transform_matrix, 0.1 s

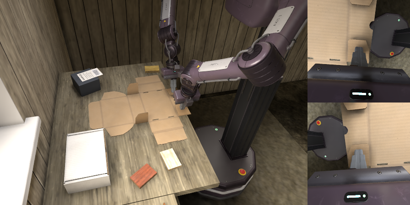R 349 -64 823, 0 29 -96, 100 0 0, 0. L 347 69 824, 0 -29 -96, -100 0 0, 0. Base. Camera 686 805 1565, -19 -72 -67, -97 25 1
right matrix: -0.004 1.000 0.000 0.349 0.958 0.004 0.286 -0.064 0.286 0.001 -0.958 0.823; gripper: 0.000
left matrix: 0.002 -1.000 0.003 0.347 -0.958 -0.003 -0.287 0.069 0.287 -0.002 -0.958 0.824; gripper: 0.000
base: 0.000 0.000 0.000

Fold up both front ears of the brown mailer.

right matrix: -0.003 1.000 -0.003 0.351 0.975 0.004 0.222 -0.072 0.222 -0.002 -0.975 0.863
left matrix: 0.002 -1.000 0.004 0.348 -0.975 -0.003 -0.223 0.076 0.223 -0.004 -0.975 0.863; gripper: 0.001
